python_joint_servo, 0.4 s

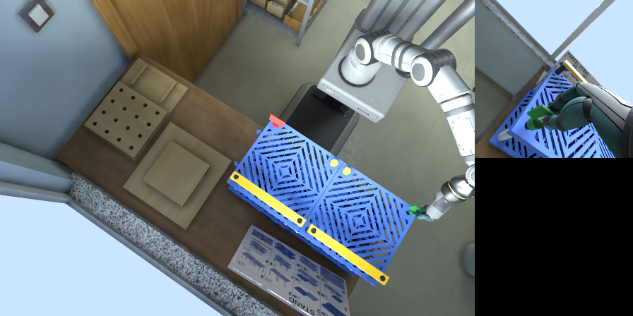R joints -55 39 -3 59 -33 65 69, 467 406 293, 0 0 -100, 99 -11 0, 1, tips 12 31 105, 18 43 105, 4 46 106. Torso joints 572. Base. Camera 830 -44 1264, -18 -13 -98, -57 82 -1
arm.servo_j([-0.958, 0.687, -0.051, 1.035, -0.570, 1.129, 1.209])
arm.gripper.move(0.001)
arm.move_thumb(0.012, 0.031, 0.105)
arm.move_index(0.018, 0.043, 0.105)
arm.move_middle(0.004, 0.046, 0.106)
torso.move(0.572)
base.move(0.000, 0.000, 0.000)

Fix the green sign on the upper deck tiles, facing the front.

arm.servo_j([-0.975, 0.761, -0.067, 0.946, -0.576, 1.209, 1.240])
arm.gripper.move(0.000)
arm.move_thumb(0.013, 0.043, 0.102)
arm.move_index(0.017, 0.036, 0.101)
arm.move_middle(0.004, 0.042, 0.104)
